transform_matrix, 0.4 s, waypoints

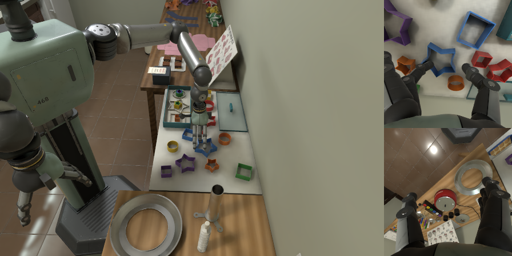R 439 -205 356, 0 0 -100, 0 100 0, 126, tips 0 -75 145, 23 74 147, 0 74 147, -23 74 147. L 439 430 77, 11 1 -99, -57 82 -5, 57, tips 0 38 145, 23 -103 129, 0 -37 147, -23 -102 129. Base. Camera 860 -241 896, -41 58 -70, 79 61 5
right matrix: -1.000 0.000 -0.001 0.439 0.000 1.000 -0.002 -0.205 0.001 -0.002 -1.000 0.356; gripper: 0.126; thumb: 0.000 -0.075 0.145; index: 0.023 0.074 0.147; middle: 0.000 0.074 0.147; ring: -0.023 0.074 0.147
left matrix: -0.818 -0.565 0.110 0.439 -0.567 0.823 0.014 0.430 -0.098 -0.051 -0.994 0.077; gripper: 0.057; thumb: 0.000 0.038 0.145; index: 0.023 -0.103 0.129; middle: 0.000 -0.037 0.147; ring: -0.023 -0.102 0.129
base: 0.000 0.000 0.000

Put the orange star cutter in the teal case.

right matrix: -1.000 0.000 -0.001 0.440 0.000 1.000 0.000 -0.205 0.001 0.000 -1.000 0.355
left matrix: -0.937 -0.348 0.013 0.558 -0.348 0.936 -0.054 0.350 0.007 -0.055 -0.998 0.064; gripper: 0.058; thumb: 0.000 0.039 0.145
